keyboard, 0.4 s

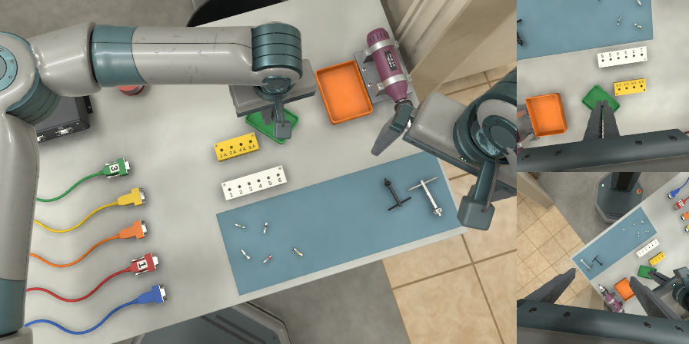R 222 626 121, 0 100 0, -88 0 47, 128. L 19 850 264, 0 100 -1, -96 -1 -29, 4. Camera 900, 0 98 18, 100 0 0

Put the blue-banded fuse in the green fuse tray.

L> d1 f9 w3 x4
